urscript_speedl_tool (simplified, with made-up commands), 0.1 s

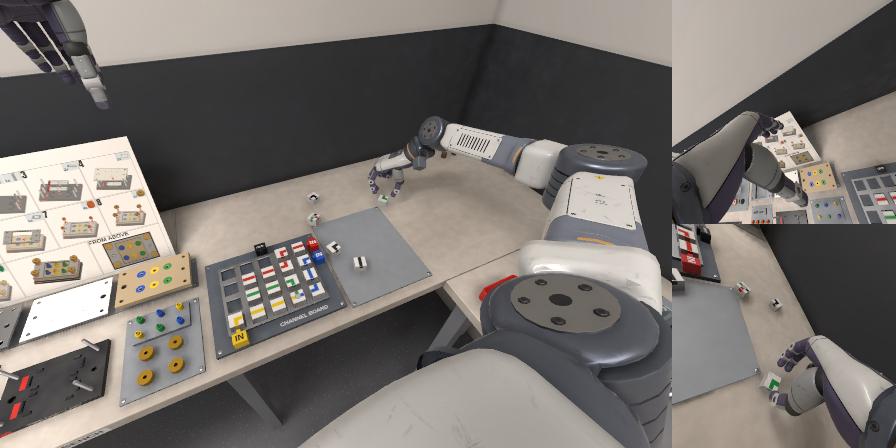R 145 518 646, 0 100 0, -91 0 40, 38, tips 15 20 124, 24 73 125, 7 73 125, -10 41 65, -22 39 60. L -325 135 394, 0 100 0, 61 0 -79, 96, tips 15 12 123, 21 -106 124, 4 -106 125, -13 -107 122, -28 -104 102. Base. Camera 1430, 0 71 70, 100 0 0

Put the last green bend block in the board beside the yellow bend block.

right: speedl(in_tool([0.003, 0.008, 0.100, 0.00, 0.00, 0.00]), a=5)
right: rq_move(152)
right: set_thumb([0.000, 0.000, 0.000])
right: set_index([0.000, 0.009, 0.000])
right: set_middle([0.000, 0.000, 0.000])
right: set_ring([0.000, 0.000, 0.000])
right: set_little([0.000, 0.000, 0.000])
left: speedl(in_tool([0.000, 0.000, 0.000, 0.00, 0.00, 0.00]), a=5)
left: rq_move(0)
left: set_thumb([0.000, 0.000, 0.000])
left: set_index([0.000, 0.000, 0.000])
left: set_middle([0.000, 0.000, 0.000])
left: set_ring([0.000, 0.000, 0.000])
left: set_little([0.000, 0.000, 0.000])
set_base([0.000, 0.000, 0.00])
